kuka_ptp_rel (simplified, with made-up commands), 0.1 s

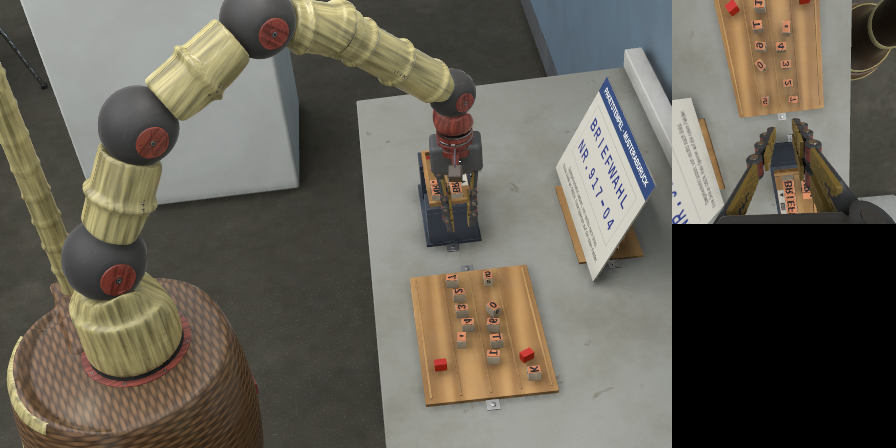R joints -6 29 27 79 0 44 -58, 675 66 141, 1 1 -100, -89 45 0, 26. Torso joints 278. Camera 6 -1232 1385, 24 73 -64, 90 -41 -13

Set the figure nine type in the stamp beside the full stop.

PTP_REL {A1 2.05, A2 -0.20, A3 0.56, A4 0.63, A5 -0.13, A6 -1.02, A7 -1.11}
